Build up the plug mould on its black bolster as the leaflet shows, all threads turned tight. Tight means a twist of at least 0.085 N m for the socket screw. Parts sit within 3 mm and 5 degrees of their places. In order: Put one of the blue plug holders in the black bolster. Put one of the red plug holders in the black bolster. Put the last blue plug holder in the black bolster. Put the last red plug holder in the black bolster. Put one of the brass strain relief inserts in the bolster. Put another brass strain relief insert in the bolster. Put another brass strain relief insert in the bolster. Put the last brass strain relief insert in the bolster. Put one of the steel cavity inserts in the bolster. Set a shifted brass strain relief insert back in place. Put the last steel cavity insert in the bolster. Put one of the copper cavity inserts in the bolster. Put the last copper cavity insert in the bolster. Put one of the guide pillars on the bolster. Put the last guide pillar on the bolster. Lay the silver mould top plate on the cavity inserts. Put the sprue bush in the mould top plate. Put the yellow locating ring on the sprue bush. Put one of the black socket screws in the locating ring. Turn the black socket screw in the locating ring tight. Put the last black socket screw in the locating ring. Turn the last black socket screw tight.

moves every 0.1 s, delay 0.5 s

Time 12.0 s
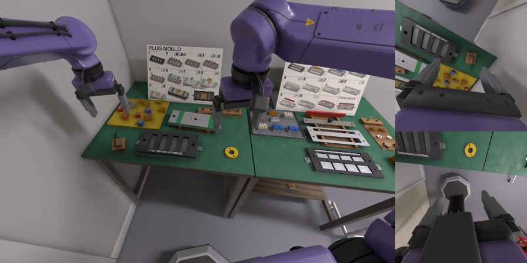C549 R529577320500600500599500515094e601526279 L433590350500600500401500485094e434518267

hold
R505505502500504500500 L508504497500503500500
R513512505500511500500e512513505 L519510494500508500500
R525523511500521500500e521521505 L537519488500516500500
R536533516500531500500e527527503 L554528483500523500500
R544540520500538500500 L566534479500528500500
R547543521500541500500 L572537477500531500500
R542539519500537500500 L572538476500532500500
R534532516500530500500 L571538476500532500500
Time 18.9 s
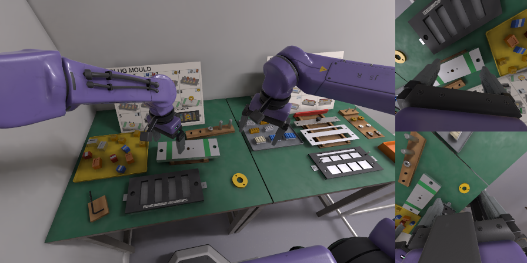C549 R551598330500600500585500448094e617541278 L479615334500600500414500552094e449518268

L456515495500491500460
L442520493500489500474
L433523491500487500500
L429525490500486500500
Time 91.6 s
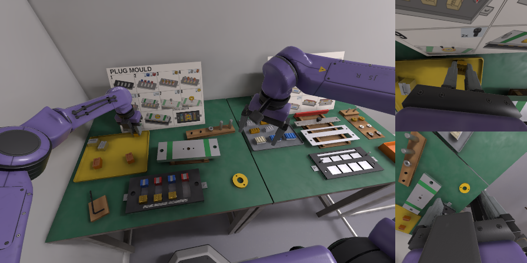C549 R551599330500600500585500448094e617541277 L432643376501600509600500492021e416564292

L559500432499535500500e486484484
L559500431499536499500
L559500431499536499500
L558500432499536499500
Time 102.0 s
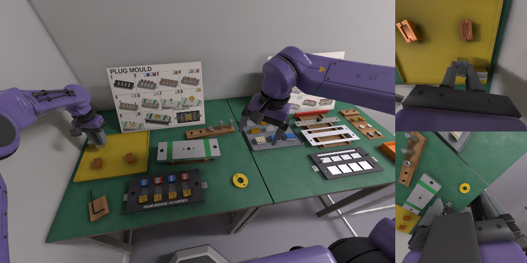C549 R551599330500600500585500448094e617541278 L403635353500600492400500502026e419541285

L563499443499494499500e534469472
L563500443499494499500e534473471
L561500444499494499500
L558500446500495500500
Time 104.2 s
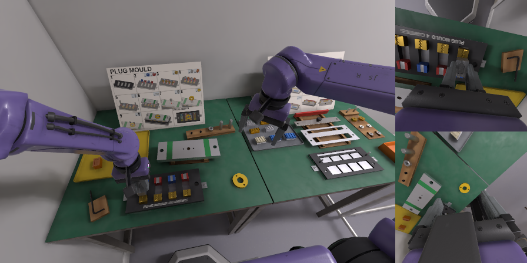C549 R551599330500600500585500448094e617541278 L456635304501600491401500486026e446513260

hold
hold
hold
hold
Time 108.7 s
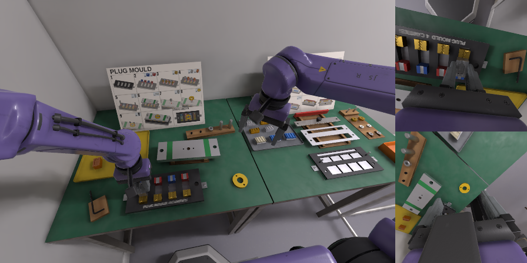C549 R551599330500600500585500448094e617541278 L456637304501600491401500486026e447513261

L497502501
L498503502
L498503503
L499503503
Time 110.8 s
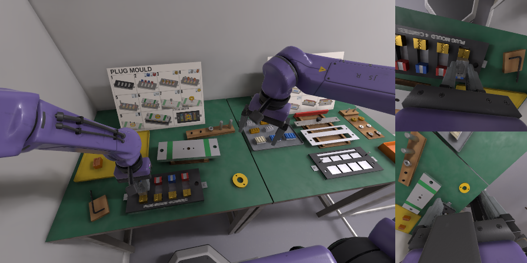C549 R551598331500600501585500448094e617541278 L456637305501600490401499486026e447514263

L500502498
hold
L499501497
hold
L499502497
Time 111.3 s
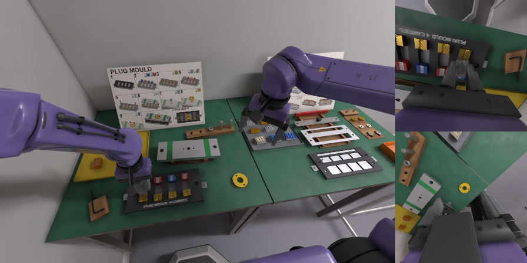C549 R551598331500600500585500448094e617541278 L457637305501600490401499485026e447514262

L500502499
L501502499
hold
L500502498
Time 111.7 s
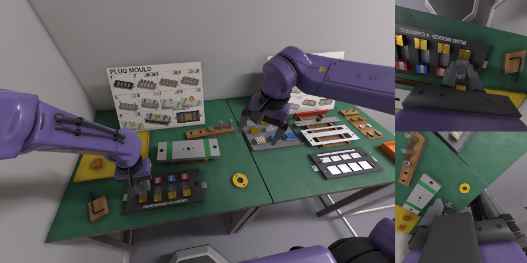C549 R551599330500600500585500448094e617541278 L457637304501600491401500485026e447514261

hold
L500502497
hold
L499502497
L498502497
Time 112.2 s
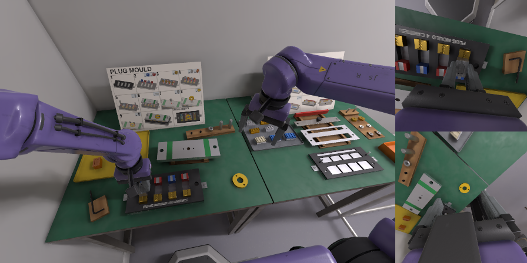C549 R551599330500600500585500448094e617541278 L457637304501600491401500485026e447514261

L497502498
L497503498
L496502499
hold
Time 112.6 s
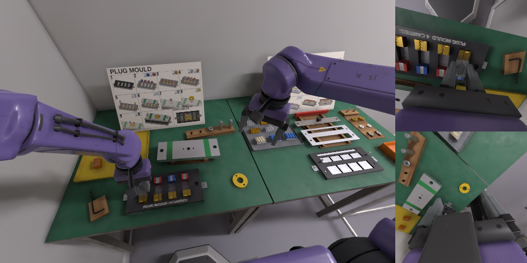C549 R551599330500600500585500448094e617541278 L457637304501600491401500485026e447513261

L496503500
L497503501
L497503502
L497503502
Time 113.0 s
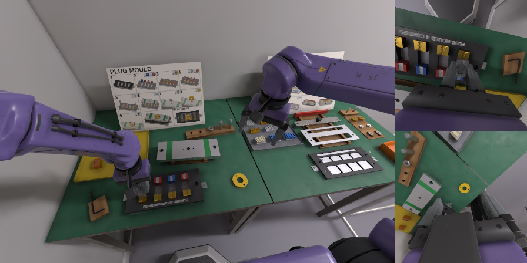C549 R551599331500600500585500448094e616541278 L456637304501600491401500484026e446513261

L497502502
L497502503
L498503503
L499503503
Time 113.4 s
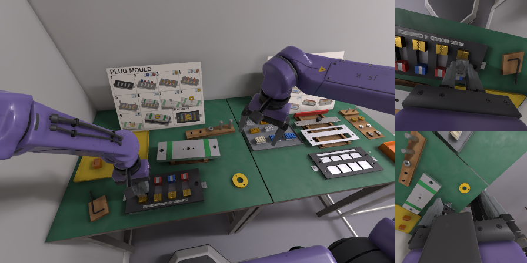C549 R551599331500600500585500448094e616541278 L455637304502600491401500485026e446514261

L499503502
L500502502
L501502502
hold
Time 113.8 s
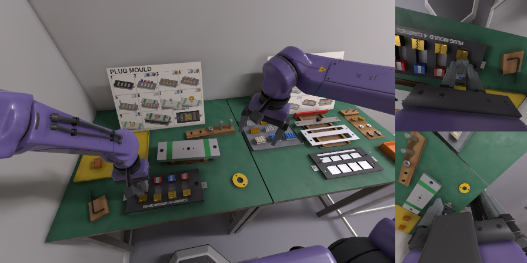C549 R551599331500600500585500448094e617541278 L455637304501600491401500485026e446514261

L502503503
L503503504
L504502504
hold
L503502504
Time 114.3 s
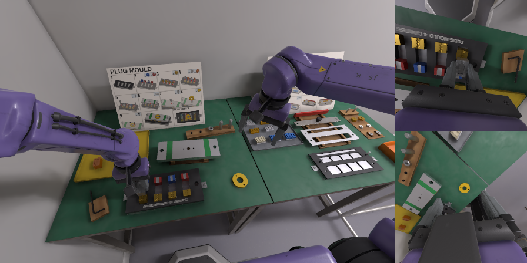C549 R551598331500600500585500448094e617541278 L455637305501600490401500485026e447514262

L503502504
hold
L502502503
L501502502
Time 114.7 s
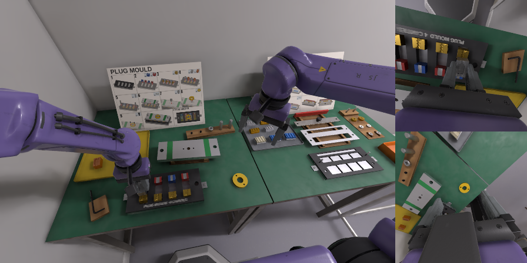C549 R551598331500600501585500448094e617541278 L456637305501600490401499485026e447514262

L500502501
hold
L499502501
L498502501
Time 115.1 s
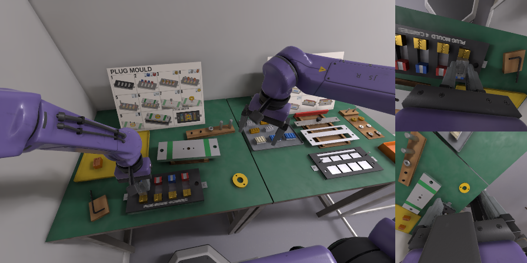C549 R551598331500600501585500448094e617541278 L457637305501600490401499485026e447514262

L498502500501502500500
hold
L498502499501500500500
L498502499500497500500
L497502499
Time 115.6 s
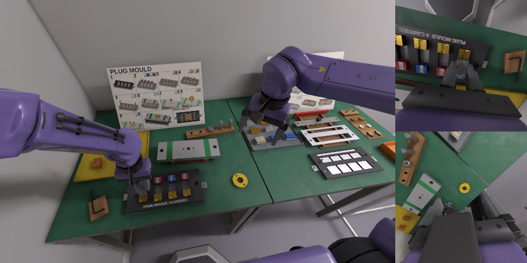C549 R551598331500600500585500448094e617541278 L456637305501600490401500485026e447514262

L497502499500499500500
L499502499500502500500
L499502499501504500500
L500502499500502500500
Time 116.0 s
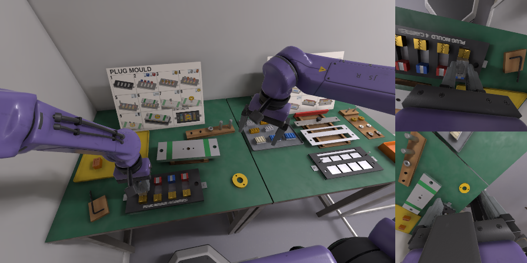C549 R551599331500600500585500448094e617541278 L456637305501600491401500486026e446514261

L500502499500499501500
L500503499500496501500
L500502499500498501500
L501502499501501500500
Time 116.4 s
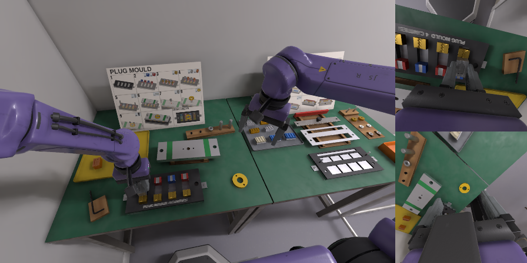C549 R551599331500600500585500448094e617541278 L456637305502600491401500485026e446514261

L501502499500504499500
L501502498500503499500
L501503499500499500500
L501502499500496500500
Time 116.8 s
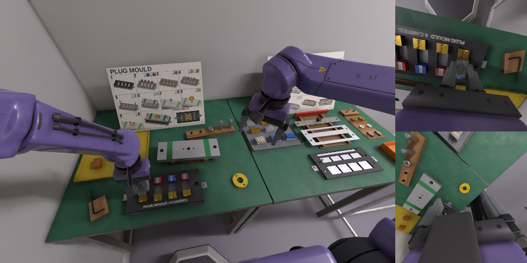C549 R551599331500600500585500448094e617541278 L456637304501600491401500484026e447514261

L500502498
L500502498500500500500
L499502499500503500500
L499502500
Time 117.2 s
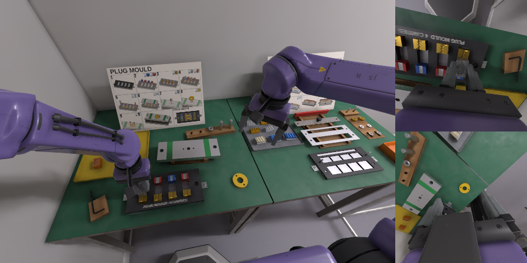C549 R551599330500600500585500448094e617541278 L456637304501600491401500486026e447514261

L499503500500501500500
L498503500500498500500
L498502500500497500500
L498502501501499500500
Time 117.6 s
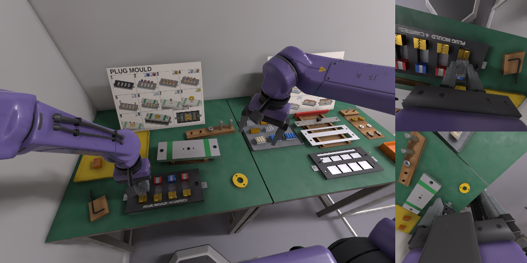C549 R551599330500600500585500448094e617541278 L456637304501600491401500484026e447514261

L498503502501502500500
L499503502501504500500
L500502501500502500500
L501502500500498501500
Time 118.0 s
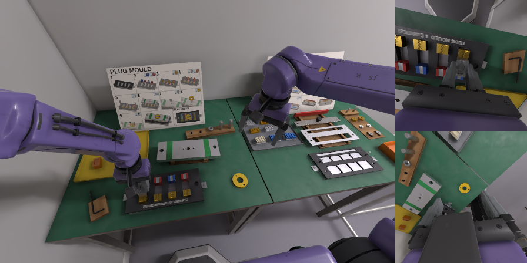C549 R551599331500600500585500448094e617541278 L456637304502600491401500485026e446514262

L501502499
hold
L501502499501502500500
L501502499501503499500
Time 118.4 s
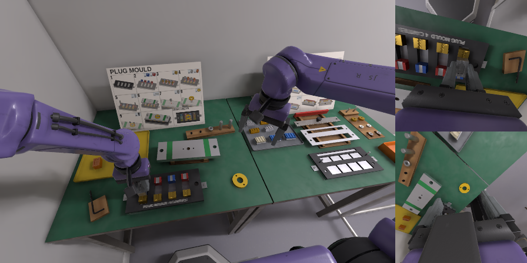C549 R551599331500600500585500448094e616541278 L456637305502600491401500486026e446514262

L502502499501502499500
L501502499500499500500
L500502499500496500500
L499502498500497500500
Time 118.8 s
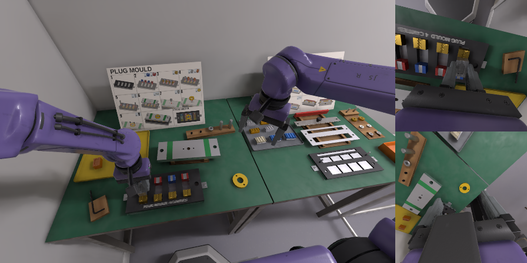C549 R551598331500600500585500448094e617541278 L456637304501600491401499484026e447514261

L499502499500500500500
L499502499500503500500
L498503499
L498503500500500500500
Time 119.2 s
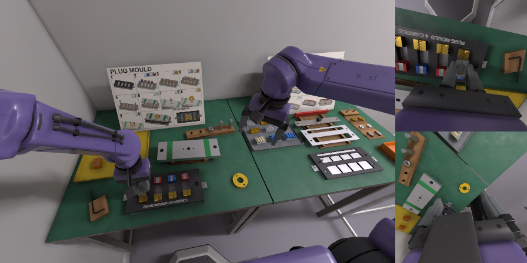C549 R551598331500600500585500448094e617541278 L456637304501600491401500485026e447514261

L497502500500497500500
L497502501
L497503501501500500500
L498503502501503500500
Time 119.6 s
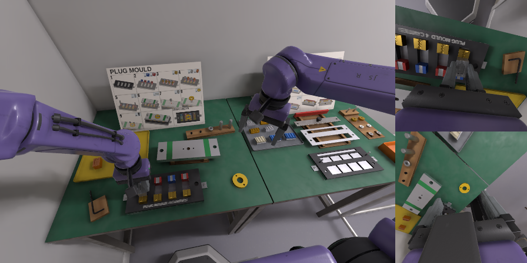C549 R551599331500600500585500448094e617541278 L456637304501600491401500485026e446514261

L499503502501504500500
L500502501500501501500
L500502501500498501500
L501502501
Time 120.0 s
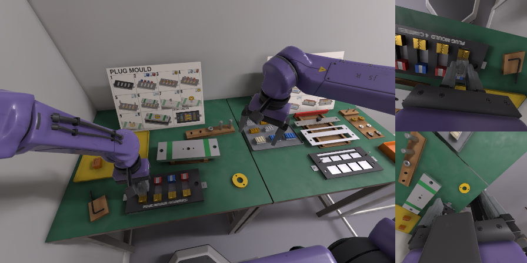C549 R551599331500600500585500448094e617541278 L456637304502600491401500483026e446514261

L501503501501499500500
L502502501501502500500
L503502502501503499500
L503502501501502500500
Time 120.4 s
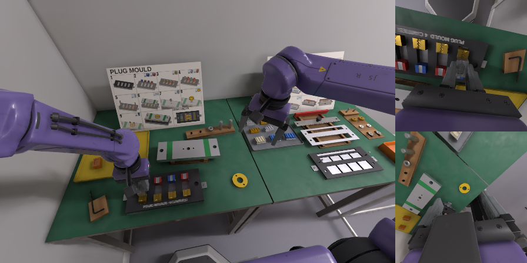C549 R551599331500600500585500448094e617541278 L456637305501600491401500485026e446514262

L503502500500498500500
L503502500500496500500
L502502499500497500500
L500502498501501499500
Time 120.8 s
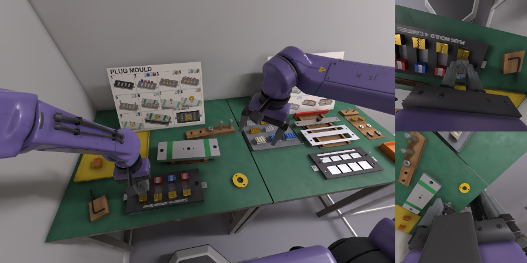C549 R551598331500600500585500448094e617541278 L456637305501600491401500485026e447514262

L500502498501504499500
L499502498501503499500
L499502497500500500500
L497502496500497501500
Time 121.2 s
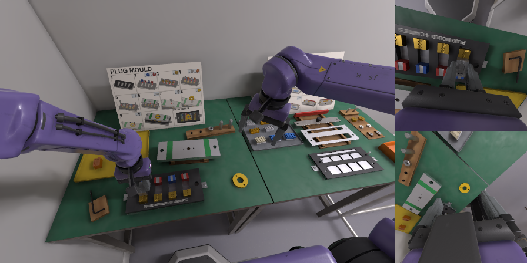C549 R551598331500600500585500448094e617541278 L457637305501600490401499484026e448514262

hold
L497502497
hold
hold
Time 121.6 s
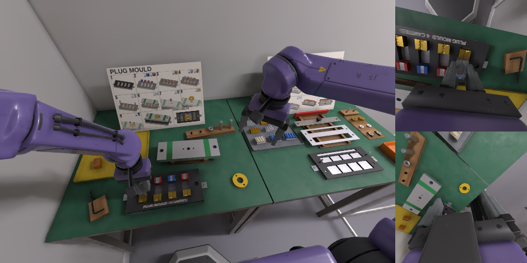C549 R551599331500600500585500448094e617541278 L457637304502600491401500486026e447514261

hold
L503497500500502500500
L509492501
L524491504
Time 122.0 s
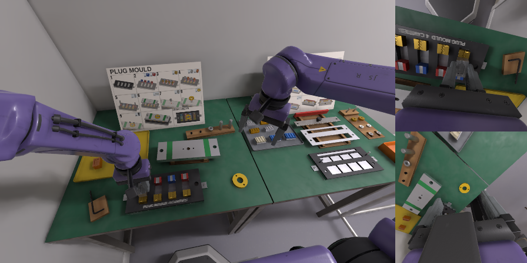C549 R551599331500600500585500448094e617541278 L456637304501600492401500483026e447513261

L539493507500501500500e513503502
L551497508499502500500e512507509
L554500508e507509514
L547501508e503510515
L537502506500501499500e500509514
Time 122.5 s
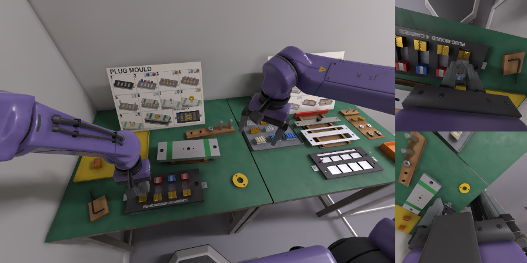C549 R551598330500600500585500448094e617541278 L458636304501600491401500485026e448513259

L523502503
hold
L504500501
hold
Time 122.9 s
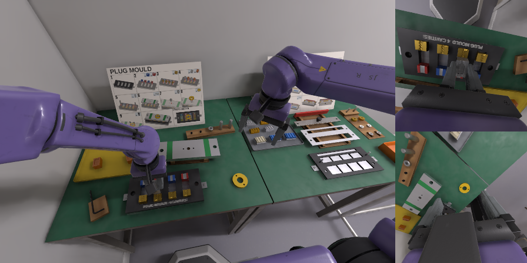C549 R551598330500600500585500448094e616541278 L473635306500600490401499487026e452515263

hold
hold
L500500500500499500500
L500500501
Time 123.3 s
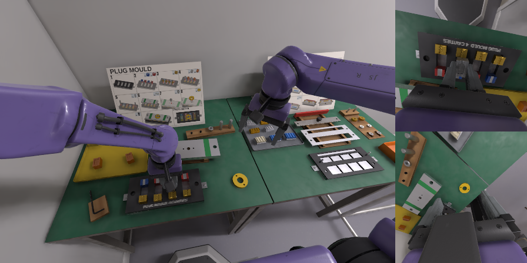C549 R551598330500600500585500448094e617541278 L480635307501600491401500487026e452517265

L500502501501498500500
L500504501
L500506500
L500507500
L500507500
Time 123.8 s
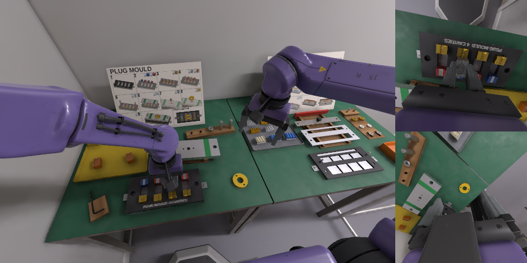C549 R551598330500600500585500448094e617541278 L481635307501600491401500487026e452517265

L500508500
L500507500
L499507500
L499507500
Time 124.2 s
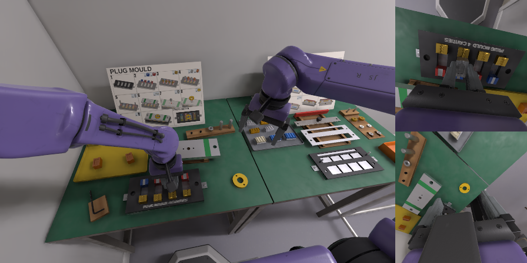C549 R551598330500600500585500448094e617541278 L481637308501600492401500485026e453518266

L500507500
L500507499
L500506499
L500505500
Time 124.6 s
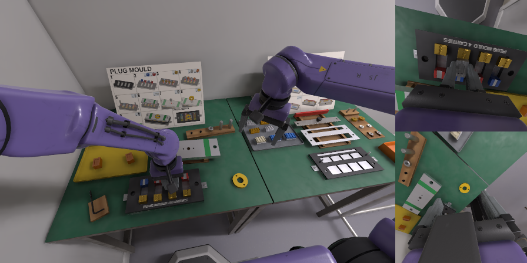C549 R551598330500600500585500448094e617541278 L481640308501600491401500485026e454519267

hold
L500502500
hold
hold
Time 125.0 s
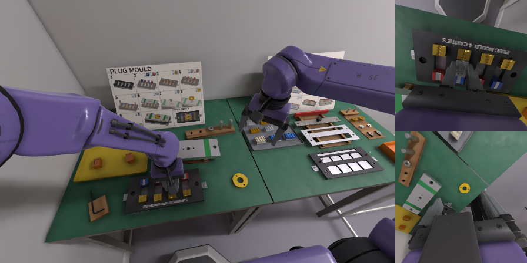C549 R551598330500600500585500448094e617541278 L481642308501600491401500486026e454520269

L500500500
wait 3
L500499500
hold
hold
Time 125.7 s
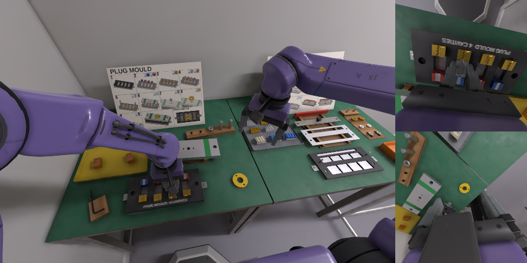C549 R551598330500600500585500448094e617541278 L481642308501600492401500486026e454520269

hold
L500500500500500500512
hold
hold
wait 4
